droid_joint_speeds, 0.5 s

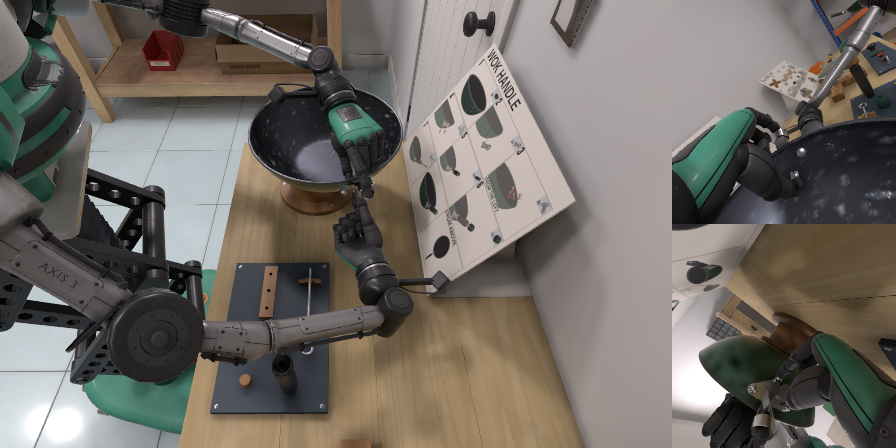R joints 40 34 -44 49 141 -84 72, 515 -147 107, 4 83 56, -3 56 -83, 0, tips 16 36 124, 16 56 126, 7 45 63, -10 43 56, -22 42 51. L joints 69 18 -79 71 124 -37 -66, 516 -145 144, 4 -50 -87, -7 86 -50, 44, tips 15 -9 124, 15 -92 125, 6 -45 63, -10 -43 56, -22 -42 51. Torso joints 304. Base. Camera 341 -603 646, 17 60 -78, 96 -29 -1

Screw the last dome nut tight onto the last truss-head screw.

[0.00, 0.00, 0.00, 0.00, 0.00, 0.00, 0.00, 1.00, 0.000, 0.000, 0.000, 0.000, 0.000, 0.000, 0.000, 0.000, 0.000, 0.000, 0.000, 0.000, 0.000, 0.000, 0.000, 0.00, 0.00, 0.00, 0.00, 0.00, 0.00, 0.00, 0.69, 0.000, 0.000, 0.000, 0.000, 0.000, 0.000, 0.000, 0.000, 0.000, 0.000, 0.000, 0.000, 0.000, 0.000, 0.000, 0.000, 0.000, 0.000, 0.000]
